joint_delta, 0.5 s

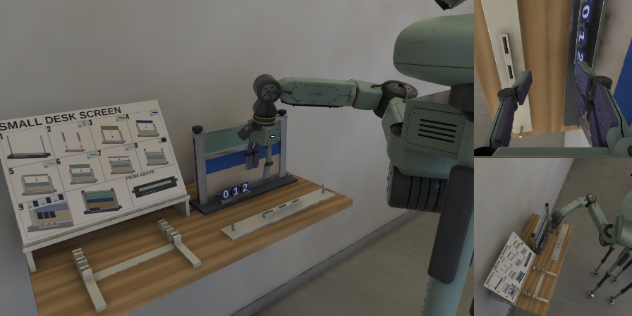R joints 56 104 -77 115 -79 92 -29, 682 29 930, 14 0 -99, 99 0 14, 56. Torso joints 614. Base. Camera -51 633 1310, 77 -54 -34, -59 -81 -3

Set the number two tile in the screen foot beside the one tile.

R581529608604576528549562 B500500500
